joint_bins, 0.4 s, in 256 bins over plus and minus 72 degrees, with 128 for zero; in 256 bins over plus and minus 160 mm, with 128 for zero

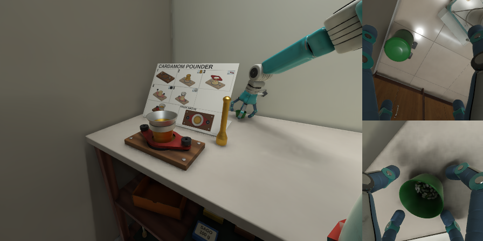R joints 51 82 -81 52 115 -45 -138, 461 -730 27, 31 -13 -94, -35 91 -24, 75, tips 0 -44 123, 44 0 123, 0 44 123, -44 0 123. L joints 75 81 -39 120 -67 110 -28, 352 319 320, 0 0 -100, 0 -100 0, 126, tips 0 73 123, 73 0 123, 0 -73 123, -73 0 123. Torso joints 453. Base. Head -40 23. Camera 148 -59 262, 71 -59 -39, -64 -77 0

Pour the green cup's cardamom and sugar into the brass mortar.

128 128 128 128 128 128 128 127 128 134 128 123 128 128 128 122 128 133 128 128 128 128 128 128 128 128 128 255 128 128 128 128 128 128 128 128 128 128 128 128 128 128 128 128 128 128
